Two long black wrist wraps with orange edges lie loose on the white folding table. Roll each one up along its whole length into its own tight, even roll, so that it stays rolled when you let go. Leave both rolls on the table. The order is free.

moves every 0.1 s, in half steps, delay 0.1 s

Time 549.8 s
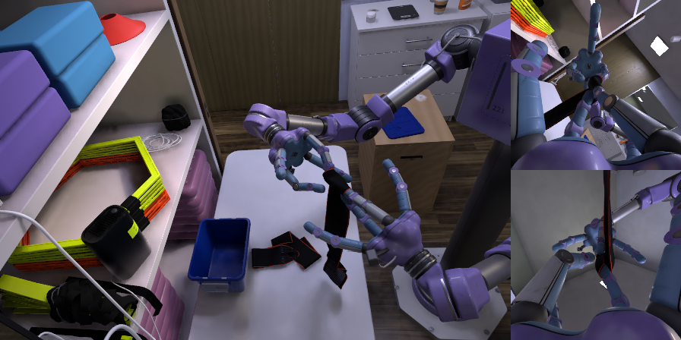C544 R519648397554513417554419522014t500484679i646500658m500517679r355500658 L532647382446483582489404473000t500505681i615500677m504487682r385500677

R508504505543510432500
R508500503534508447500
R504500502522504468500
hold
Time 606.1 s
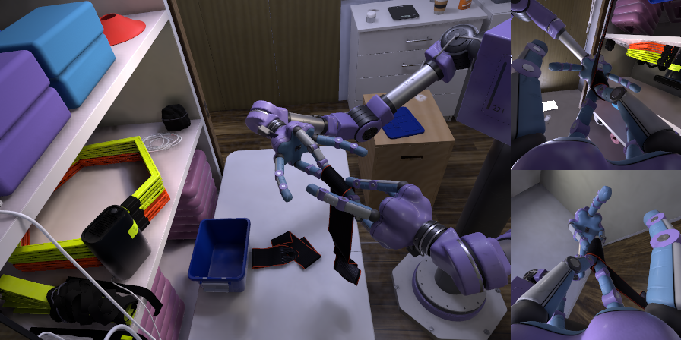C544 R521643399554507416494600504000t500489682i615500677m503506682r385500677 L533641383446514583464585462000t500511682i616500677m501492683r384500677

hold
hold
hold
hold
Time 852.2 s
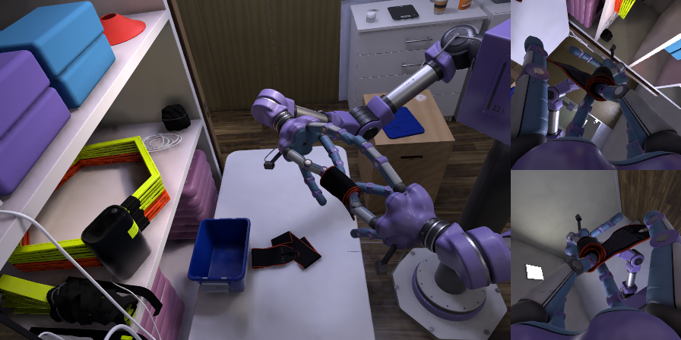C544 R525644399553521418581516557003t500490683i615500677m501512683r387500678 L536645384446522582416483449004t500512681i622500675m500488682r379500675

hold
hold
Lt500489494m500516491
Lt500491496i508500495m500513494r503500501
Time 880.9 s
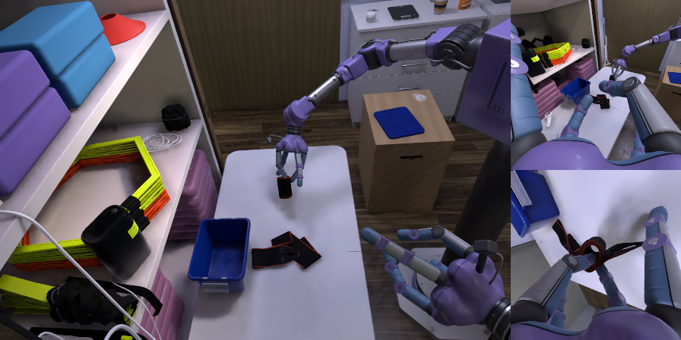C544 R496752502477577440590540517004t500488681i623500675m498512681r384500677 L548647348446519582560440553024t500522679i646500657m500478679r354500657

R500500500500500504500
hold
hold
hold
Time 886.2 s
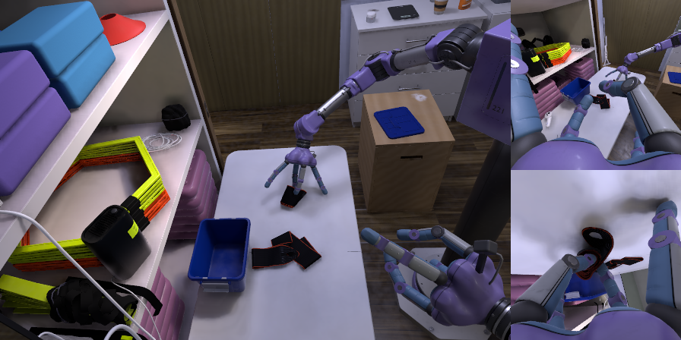C544 R502767499473576440521444420005t500488681i632500669m500512681r375500673 L548647348446519582560440553024t500522679i646500657m500478679r354500657

R511500507494502500500
R519502513488504501500
R525504516480506500500
R530504520476508500500
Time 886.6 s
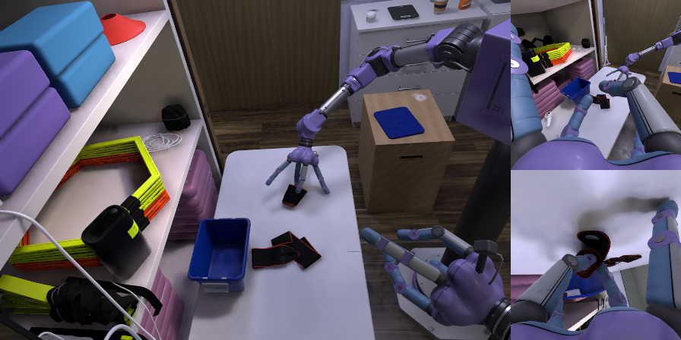C544 R505767501472572436520439423005t500488681i632500669m500512681r372500671 L548647348446519582560440553024t500522679i646500657m500478679r354500657

R534506521476512498500t500509495m500489494
R536508519477514494500i504500497
R533510515479514490500t500508496
R531510512481512489500t500509495
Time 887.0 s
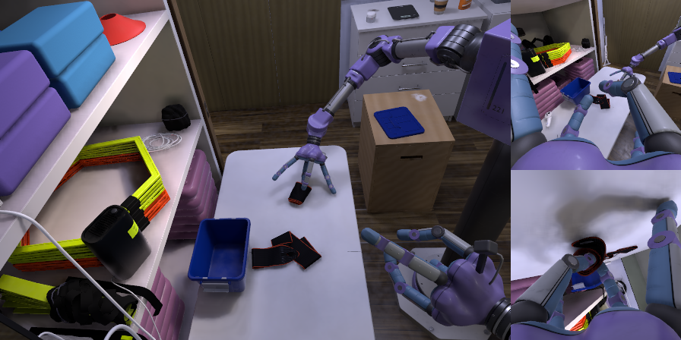C544 R512768505467561428511427433005t500488681i631500670m500512681r372500671 L548647348446519582560440553024t500522679i646500657m500478679r354500657

R529510506485510491500
R520506502491506493500t500508496r501500500
hold
Ri504500497
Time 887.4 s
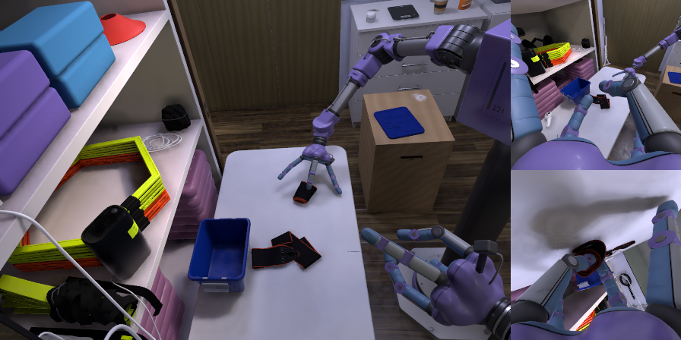C544 R517770506466556425503421439005t500488681i632500669m501512681r373500671 L548647348446519582560440553024t500522679i646500657m500478679r354500657

R500500500r499500499
hold
R500500500498500498500
R496500502495500488500
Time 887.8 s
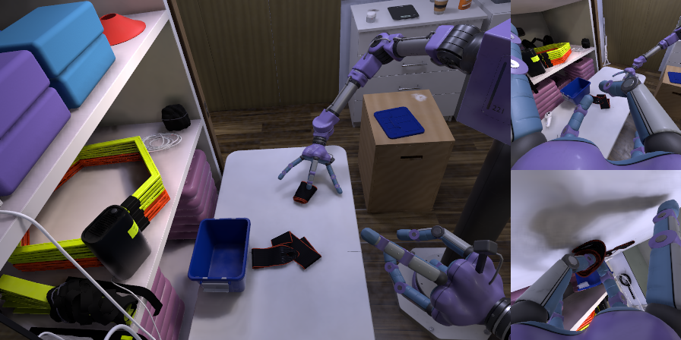C544 R517770506467556424503420440005t500488681i633500669m501512681r372500671 L548647348446519582560440553024t500522679i646500657m500478679r354500657

R492500507494500478500
R489500509494498472500
R489502511492496469500t500509495m499488494r501500501
R489504511493498466500t500510495i501500499m499487493r503500502
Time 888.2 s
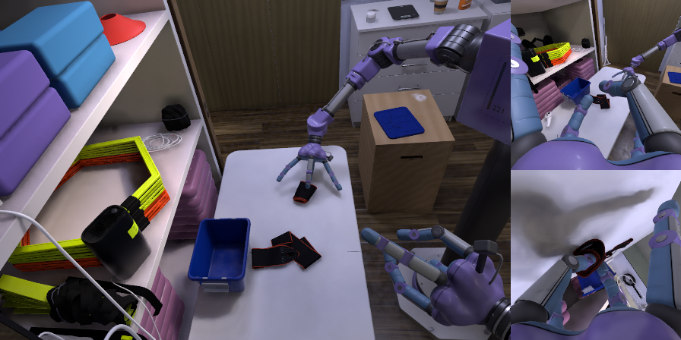C544 R516770507474557422492418443005t500488681i633500669m501512681r372500670 L548647348446519582560440553024t500522679i646500657m500478679r354500657

R491504509496502470500t500511494i499500500m499486492r506500504
R494502504497502482500t500512494i499500501m499485492r508500504
Rt500513493i500499500m499483491r507500504
Rt500512494i502500499m499485492r506500503
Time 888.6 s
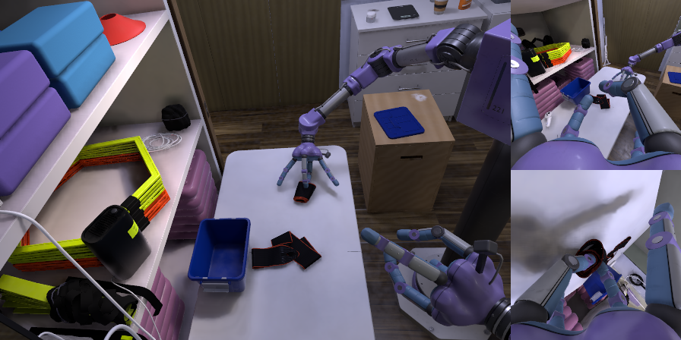C544 R515771508486557419476419447004t500488681i628500672m501512681r379500674 L548647348446519582560440553024t500522679i646500657m500478679r354500657

Rt500509495m499488494r503500501
Rt500508496i504500497m499490495r497500498
R502498500498496502500i505500496r493500496
R506494502497490508500r492500496
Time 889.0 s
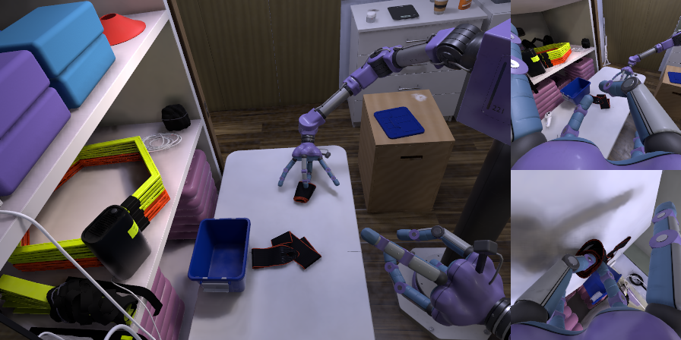C544 R515770508486557419476419447005t500488681i630500670m501512681r381500675 L548647348446519582560440553024t500522679i646500657m500478679r354500657

R514494503493484513500i501500499r494500497
R522498504493478515500t500509495i497500501m499489494r496500498
R526500504493478515500t500510495i495500503m499487493r499500500
R526502504493480515500t500511494i494500504m500486492r503500502
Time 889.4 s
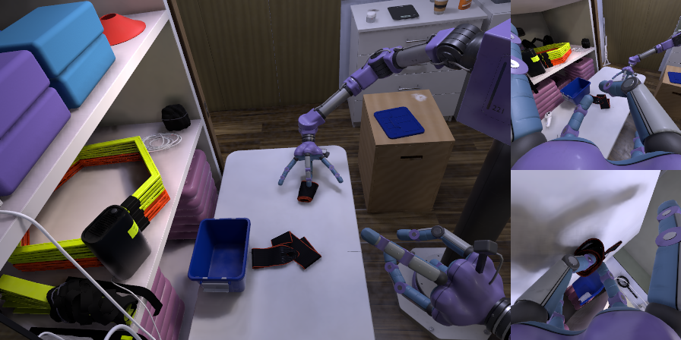C544 R518769509492553415491415448005t500488681i631500669m500512681r374500672 L548647348446519582560440553024t500522679i646500657m500478679r354500657

R524504504495486510500i492500505m500485492r507500503
R518506501498490504500t500512493i492500505m500484491r506500503
R512506499t500511494m500485492r506500503
Rt500509495i497500501m500489494r502500501
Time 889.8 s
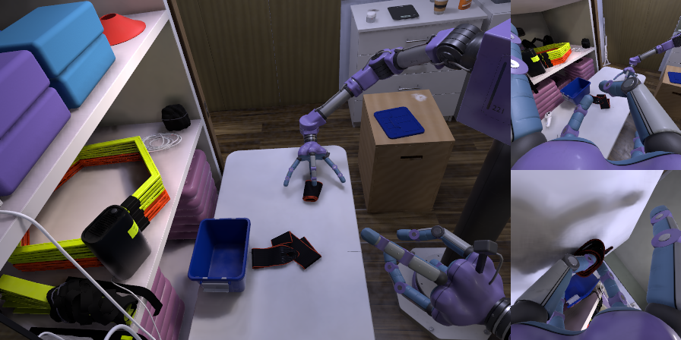C544 R523770509497550413501413450004t500488681i623500674m500512681r379500675 L548647348446519582560440553024t500522679i646500657m500478679r354500657

Rt500508496i501500499r497500499
Ri504500497r494500497
Ri506500497r493500496
Ri505500497m500490495r495500497
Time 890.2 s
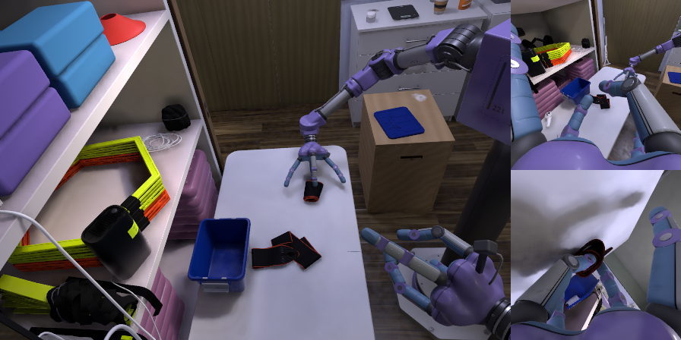C544 R524771509497550413501413450005t500488681i623500673m500512681r377500674 L548647348446519582560440553024t500522679i646500657m500478679r354500657

R500498500502500500500t500504497i508500495m500494496r492500495
R500498498504500500500t500496497i514500490m500503497r486500491
R500498496510500497500t500488500i518500487m500509498r484500489
R500496494516502497500t500491499m500510499r486500490
